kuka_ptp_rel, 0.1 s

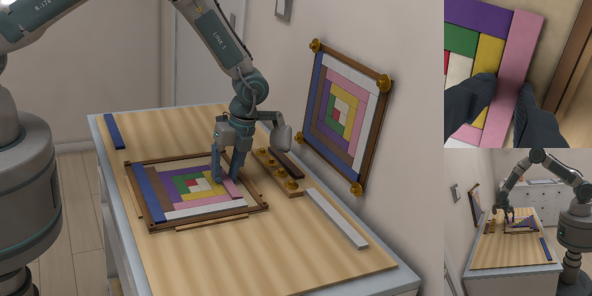R joints 14 50 94 -2 43 78, 578 -140 834, -12 1 -99, 99 0 -12, 26. Torso joints 200. Base. Camera 172 -997 1446, 35 80 -49, 93 -37 6

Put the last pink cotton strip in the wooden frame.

GRIP(41.5)
